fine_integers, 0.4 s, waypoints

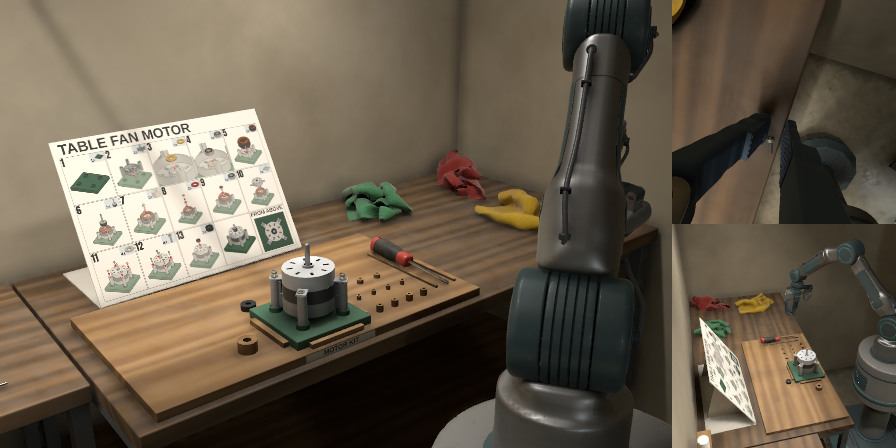R 410 -488 2, 11 1 -99, -99 -5 -11, 19. Base. Camera -441 611 579, 78 -51 -35, -56 -83 -2
40996,-48754,244,-22125,21073,-1199,1853,0,0,0

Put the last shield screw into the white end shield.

40999,-48880,-107,-22198,21142,-1274,1139,-8,-14,0
